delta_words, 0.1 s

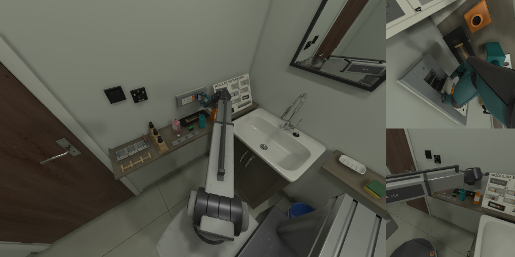R 53 563 872, -79 -4 61, -3 100 2, 20, tips 14 17 122, 14 72 123, 7 32 70, -8 28 65, -17 31 56. Base. Camera 770, 0 72 69, 100 0 0

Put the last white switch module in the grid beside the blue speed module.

R left 1 up 1 away 3 close 15t501521495i504479496m500499501r500500499l500500501 B500500500
